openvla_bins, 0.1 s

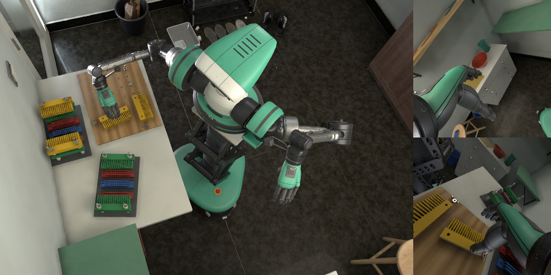R -467 -149 1822, -7 42 90, 49 80 -33, 82, tips 15 -1 125, 21 95 126, 4 95 125, -13 96 122, -28 97 106. L 266 178 1352, -8 41 91, 19 -89 42, 96, tips 15 12 123, 21 -106 124, 4 -106 125, -13 -107 122, -28 -104 102. Base. Camera 1766, 7 -41 -91

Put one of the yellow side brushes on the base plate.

127 134 142 128 128 128 216 128 128 128 128 128 128 128 128 128 128 128 128 128 128 128 128 128 128 128 128 128 255 128 128 128 128 128 128 128 128 128 128 128 128 128 128 128 128 128 128
